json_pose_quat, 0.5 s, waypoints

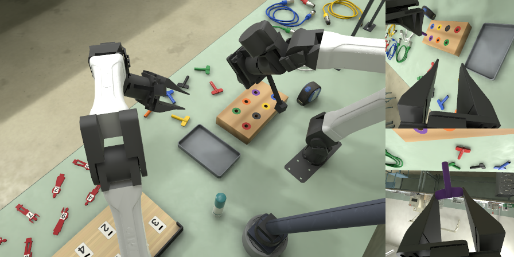R 324 -261 146, 72 -21 -66, 1 96 -29, 41. L 353 -48 173, -40 -75 -52, -31 65 -70, 36. Camera -42 302 777, 42 -41 -81, -67 -74 3
{"right": {"position": [0.324, -0.261, 0.146], "rotation": [0.390, -0.051, 0.909, -0.136], "gripper": 0.041}, "left": {"position": [0.353, -0.048, 0.173], "rotation": [0.254, 0.058, -0.871, 0.416], "gripper": 0.036}}

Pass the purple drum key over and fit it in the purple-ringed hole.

{"right": {"position": [0.327, -0.322, 0.129], "rotation": [0.372, 0.196, 0.899, -0.123], "gripper": 0.031}}
